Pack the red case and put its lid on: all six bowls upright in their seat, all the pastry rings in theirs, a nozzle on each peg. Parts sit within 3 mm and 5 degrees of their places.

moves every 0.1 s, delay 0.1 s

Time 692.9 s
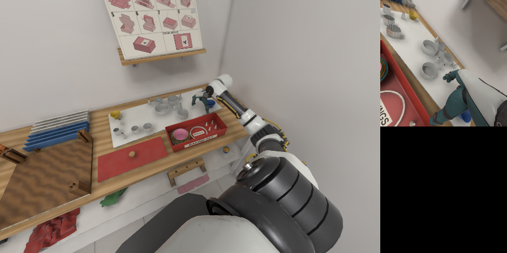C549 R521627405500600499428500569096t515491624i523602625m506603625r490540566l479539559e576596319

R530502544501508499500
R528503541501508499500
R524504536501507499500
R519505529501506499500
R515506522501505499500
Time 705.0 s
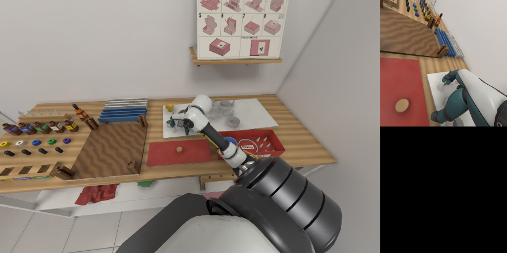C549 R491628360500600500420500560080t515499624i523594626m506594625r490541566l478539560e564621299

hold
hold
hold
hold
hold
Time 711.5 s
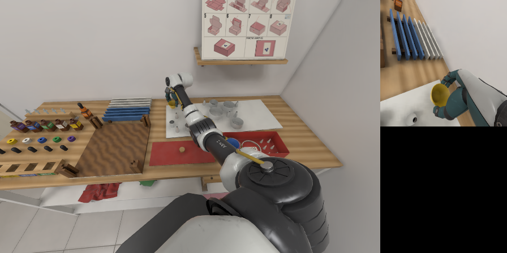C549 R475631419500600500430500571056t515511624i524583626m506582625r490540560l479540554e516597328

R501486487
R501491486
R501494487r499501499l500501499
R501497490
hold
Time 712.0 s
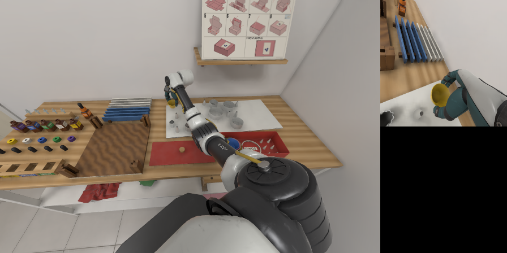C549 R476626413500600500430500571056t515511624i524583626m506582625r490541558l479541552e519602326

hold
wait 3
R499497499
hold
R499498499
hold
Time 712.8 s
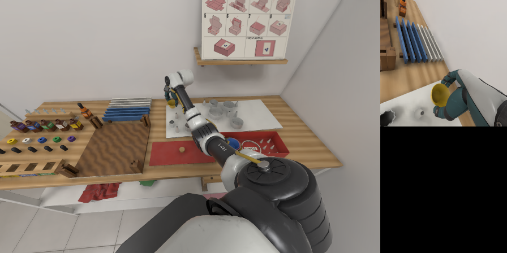C549 R475626413500600500430500571056t515511624i524583626m506582625r490541558l478541552e519602326

Rt501508500r500501500
hold
B500501497
B499505486
B498510471
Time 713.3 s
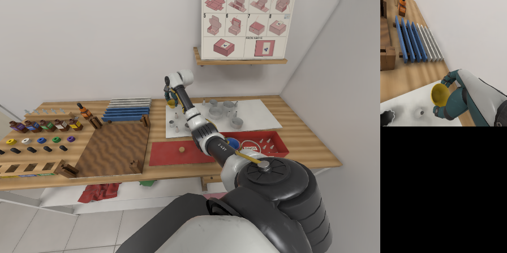C549 R475626413500600500430500571056t516511625i524583626m506582625r490542558l478541552e519602326

B497515457
B497519446
B496523436
B496525431
B496525430
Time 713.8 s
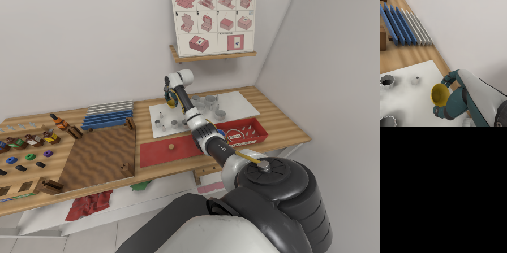C549 R475626413500600500430500571056t516511625i524583626m506582625r490542558l478541552e517602327

B497524431
B497522435
B497519444
B497515456
B498511470
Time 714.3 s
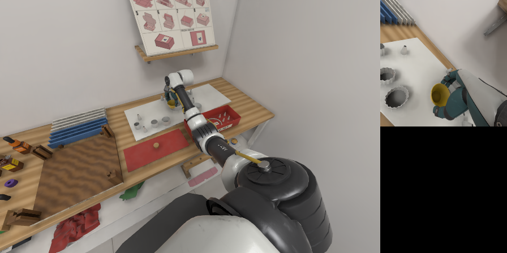C548 R476626414500600500430500571056t516511625i524583626m506582625r490542558l478541552e518602328

B499506484
hold
hold
hold
hold
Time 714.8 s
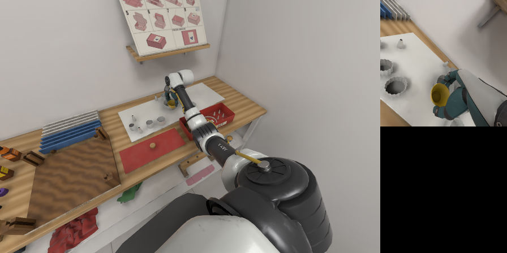C549 R476626414500600500430500571056t516511625i524583626m506582625r490542558l478541552e519602326

hold
hold
hold
hold
R503494496500498500500
R506490493500495500500
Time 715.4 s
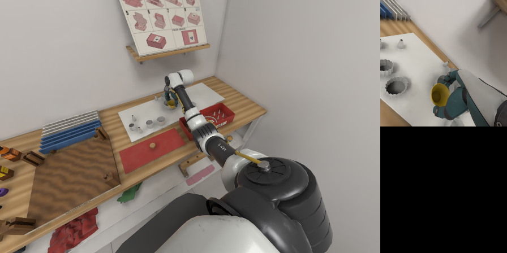C549 R475626413500600500430500571056t516511625i524583626m506582625r490542558l478541552e519602326

R512488487500491500500
R518490481500486500500
R526491474500480500500
R531493469500475500500
R535495464500471500500
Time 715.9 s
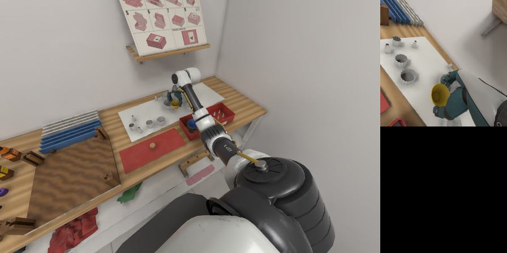C549 R483622406500600500417500556056t516511625i524583626m506582625r490542558l478541552e530604326

R537497462499470501500
R536498463499471501500
R534498466499473500500
R528500470499476500500
R523501475499480500500
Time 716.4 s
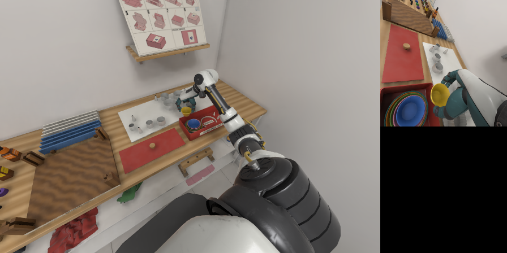C549 R500622389500600500401500511056t516511625i524583626m506582625r490542558l478541552e559601324

R518504481499485500500
R514506485499489500500
R509508489499492501500
R506509493500495500500
R504509496500497500500
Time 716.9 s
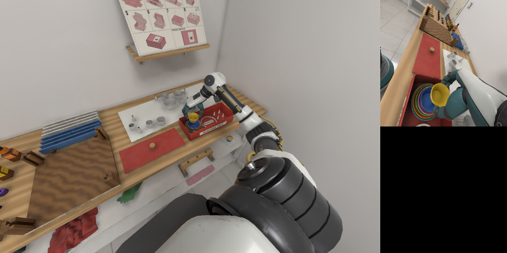C549 R509625381500600500401500485056t516511625i524583626m506582625r490542558l478541552e572595322

R502507497
R500504498
hold
hold
hold
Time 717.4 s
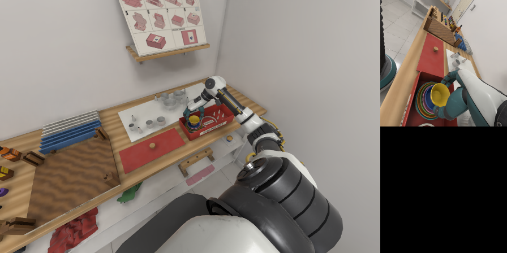C549 R510628380500600499401500483056t516511625i524583626m506582625r490542558l478541552e573596321

R499503499499500499500
R499508500
R499512500
R500513499
R500511498
R500506498
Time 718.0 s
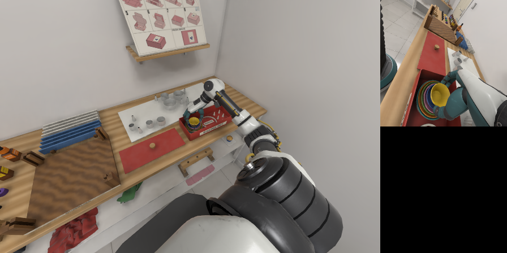C549 R510633380501600498402501483056t516511625i524583626m506582625r490542558l478541552e571599320

R500501499
hold
hold
Rt500504500i499498500m500498500
Rt500501500i500499500m500500501
Rt500498500i500502500m500502500
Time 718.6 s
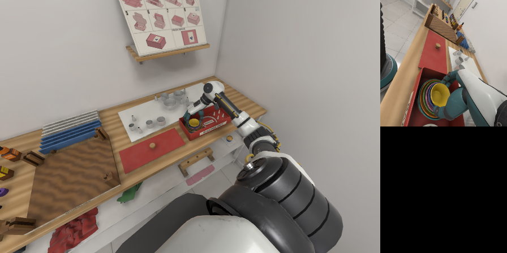C548 R510635380501600498401501483057t516511625i524583626m506582625r490542558l478541552e571600320

Rt500496500i500505500m500504500
Rt500493500i500507500m500507500r500500502l500499502
Ri500505500m500506500r500500503l500498503
Rt500497500i500502500m500503500r500499504l501498503
Rr500500504l501498503
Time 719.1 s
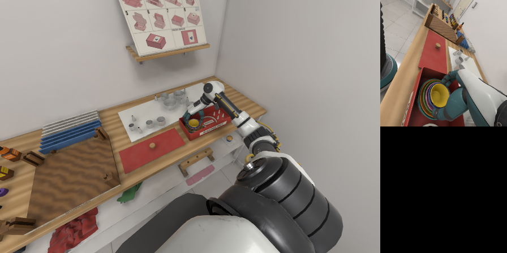C549 R510635380501600498401501483070t516504625i524590626m506589625r490542559l478540554e571600319

R499495499l501499503
R498489499t499500500r500500502l500500502
R494484498r500500502l500500502
R488482498
R476485498l500500502
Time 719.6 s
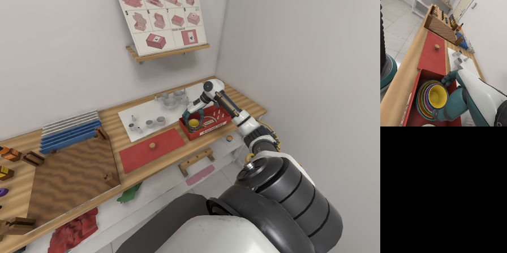C549 R509632380501600499402501483071t515504625i524590626m506590625r490541564l479539558e570599320

R463491498500499500500r500499501
R451497497
R445499497r500499501
R444498497501500500500
R443498497501499500500
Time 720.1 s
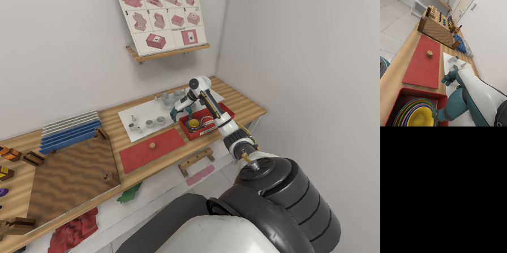C549 R490629379501600498402501482071t515504625i524590626m506590625r490541565l478539560e549607322

R443498496
R443498496501499500500
R444498496
R444498497
R443499497501499501500
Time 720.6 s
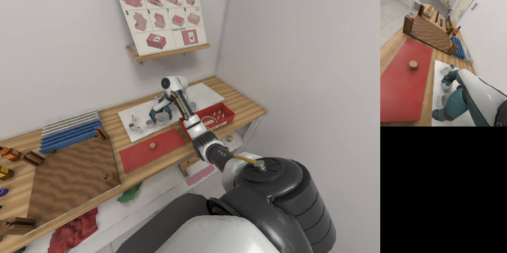C549 R462629378501600499402501481071t515504625i524590626m506590625r490540566l478539560e517608320

R444499497
R445500496
R448501497
R454502497501499500500
R463503497
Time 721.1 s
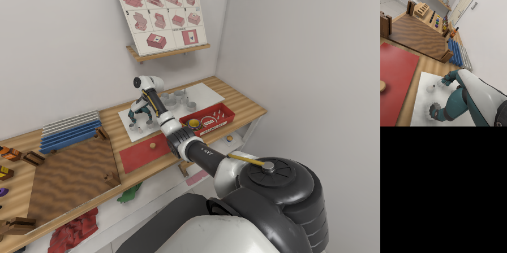C548 R434630377500600499402500480071t515504625i524590626m506590625r490540566l478539560e494597318

R470503497
R478504498
R483504499
R487506498
R491505498
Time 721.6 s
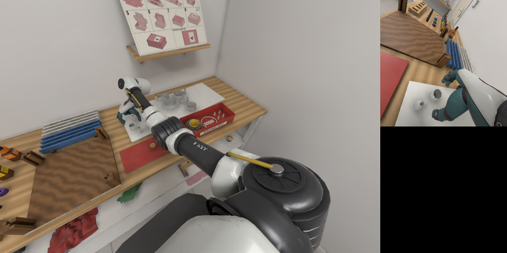C548 R420632377501600499402501479071t515504625i524590626m506590625r490540566l478539560e485586318

hold
hold
hold
R501499498
hold
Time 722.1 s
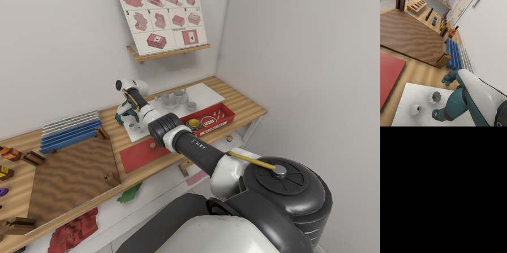C548 R417634377500600500402500479071t515504625i524590626m506590625r490540566l478539560e483583319

R501501498t500511500i500489500m500488500
R502506499
R503513499t500510500i500490500m500489500
R502518499t500503500i500495500
R501517498t500502500
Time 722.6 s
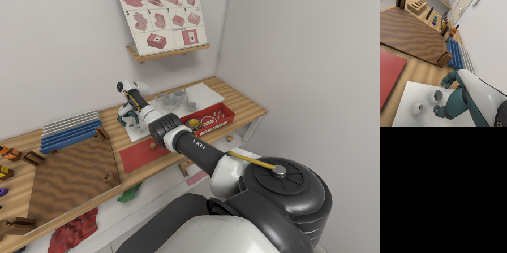C548 R418637377500600500402500479050t515514625i524579626m506578625r490540566l478539560e484583319

R500512498t500503500
R500505498t500503499i500497499m500498499l501500499
Rt500502500i500499500m500500499l501500500
Rm500501500
Ri500501500
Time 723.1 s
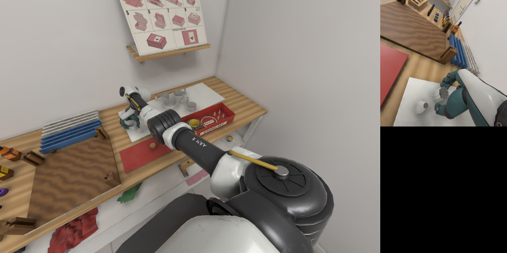C548 R418643377500600500402500479043t515517624i524576626m506576625r490540566l479539559e483580320

hold
hold
hold
R501498497
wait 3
Rt500506500i500495500m500495500
hold
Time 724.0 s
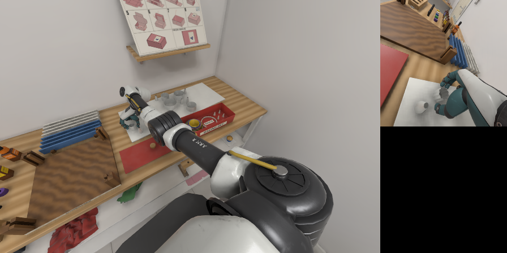C548 R418643377500600500402500479044t515517625i524576625m506577625r490540566l479539560e483581320

Rm500495500
Rt500505500i500495500m500495500
Rt500505500m500495500
Rt500505500i500495500m500495500
Rt500500499i500501500m500495500
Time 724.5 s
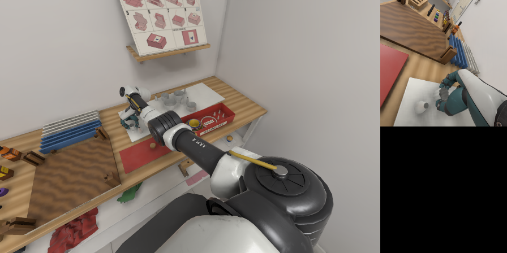C548 R418643377500600500402500479029t515525625i524569625m506569625r490540566l479539560e483581320

Rt500506498i500498499m500498499
Rt501513497i499495499m500496498r500500498l500501498
Rt501515497i499494499r500500497l501500497
R501497497t501513497m500495498l501500497
R501491497r500500497l501500497
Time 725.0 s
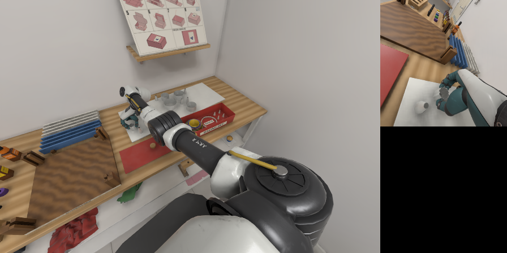C548 R418643377500600500402500479026t515527624i524569625m506568625r490540564l479539557e483581320

R502484498i499493498m500494498r500500497
R505475499l500500498
R512470500t501512497r500500497l500500498
R525467502500499500500m499493498l500500498
R538469503t502514496i499493498r500501497l500501498
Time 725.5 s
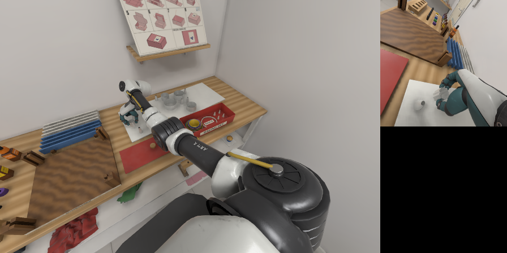C548 R421633377500600500402500479026t515527624i524568625m507568625r490540560l479539554e486587318

R549476505500498500500t502516496i499492498m500492497
R555483506500498500500i499491498l500501499
R558491507499498500500r500501499l500501499
R559495507499498500500
R558498507500498500500
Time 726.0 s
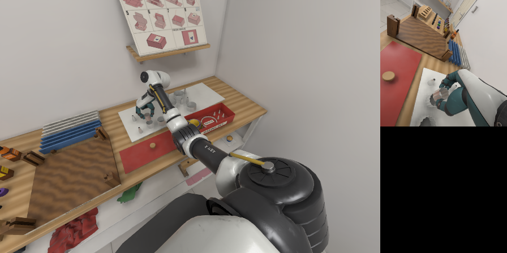C548 R447625381500600500403500476026t515527624i524568625m507567625r490541557l478541552e501599321

R558498508500498500500i499492498r499501499l500501499
R558498507499498499500
R558498507499498499500
R559499507500498500500
R558499508500498500500
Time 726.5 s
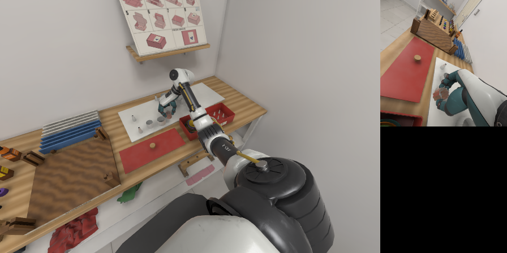C549 R476625385500600500404500472026t515527624i524568625m507567625r490542556l478542551e525603326

R559498508500498500500
R558498507500498500500
R559498507500498500500
R558499507500498500500
R556501507500498500500
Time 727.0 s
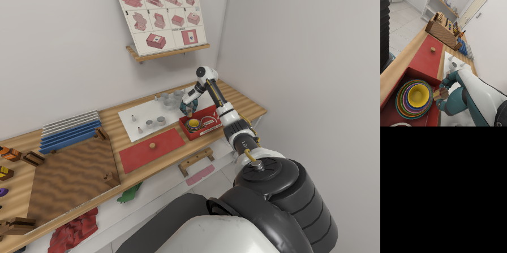C549 R506625390500600500405500469026t515527624i524568625m507567625r490542556l478542551e551598328

R553504506
R546506505500498500500
R538509504
R529511503500499499500
R522513501
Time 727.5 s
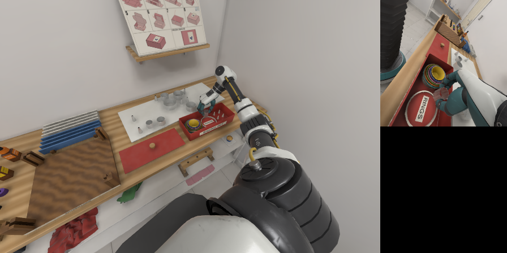C549 R529629393499600500406499466026t515527624i524568625m507567625r490542556l478542551e566591328

R514513500
R509513499
R504511499500499500500
R502509498
hold
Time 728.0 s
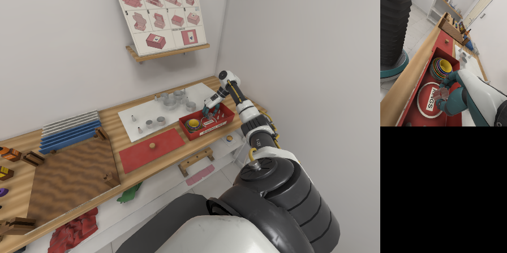C549 R535636394500600500406500466026t515527624i524568625m507567625r490542556l478542551e567591327

R500500498
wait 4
R499498499
hold
hold
hold
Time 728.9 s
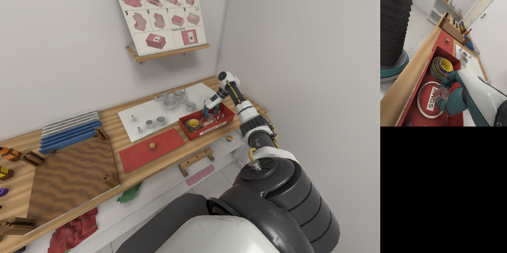C549 R535637394500600500406500465026t515527624i524568625m507567625r490542556l478542551e566592327

R500502499
R500506499499500500500
R499512498
R499516498
R499513498
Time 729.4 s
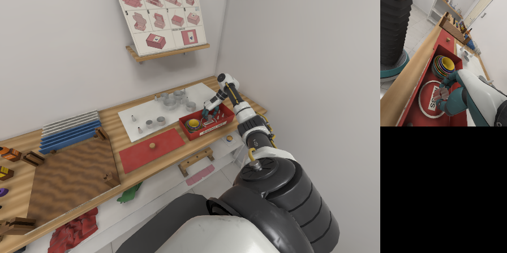C549 R535641394500600499406500465026t515527624i524568625m507567625r490542556l478542551e564592328

R500507498
R500502498
hold
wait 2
Rt501508498i499496499m500496499
Rt500501500i500499500m500499500
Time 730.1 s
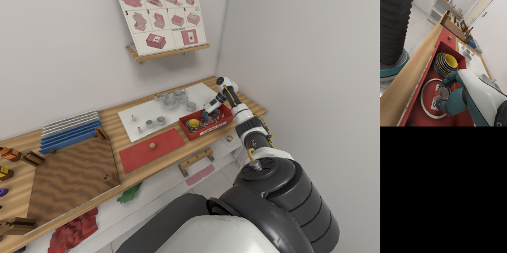C549 R535644394500600499406500465026t515527624i524568625m507567625r490542556l478542551e562594328

R500499498t500498500i500502500m500502500
R500498498t500496500i500504500m500504500
R499496498t500489500i500511500m500511500r500499502l500499501
R499493498t500486500i500513500m500513500r501497503l501497503
R499489498t500490500i500509500m500509500r500499506l500499504
